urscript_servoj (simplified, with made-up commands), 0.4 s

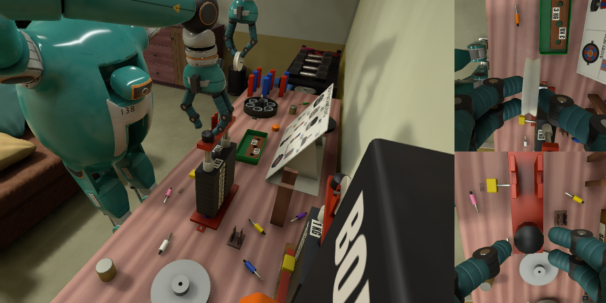R joints 123 60 -99 99 118 -75 57, 461 -123 334, 4 8 -100, 100 2 4, 33, tips 0 -26 146, 12 24 147, -12 24 146. L joints 130 72 -97 101 -56 93 51, 413 213 414, -4 0 -100, 100 -1 -4, 9, tips 0 13 145, 12 -12 146, -12 -13 146. Torso joints 480. Base. Camera 675 -569 623, -28 75 -60, 93 37 4
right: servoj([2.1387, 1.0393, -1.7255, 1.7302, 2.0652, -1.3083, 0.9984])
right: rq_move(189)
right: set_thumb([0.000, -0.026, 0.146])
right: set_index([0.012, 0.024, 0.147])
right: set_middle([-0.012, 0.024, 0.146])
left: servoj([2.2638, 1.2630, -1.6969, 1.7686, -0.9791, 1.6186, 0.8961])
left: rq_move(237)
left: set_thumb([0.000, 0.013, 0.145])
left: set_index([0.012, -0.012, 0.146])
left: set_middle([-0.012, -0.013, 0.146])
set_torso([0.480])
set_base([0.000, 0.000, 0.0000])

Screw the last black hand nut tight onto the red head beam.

right: servoj([2.0355, 1.0499, -1.5862, 1.7201, 2.0158, -1.3796, 0.0611])
right: set_middle([-0.012, 0.023, 0.146])
left: servoj([2.2652, 1.2634, -1.6965, 1.7689, -0.9789, 1.6194, 0.8966])
left: rq_move(255)
left: set_thumb([0.000, -0.002, 0.138])
left: set_index([0.012, 0.000, 0.141])
left: set_middle([-0.012, -0.002, 0.142])
set_base([0.000, 0.000, -0.0001])
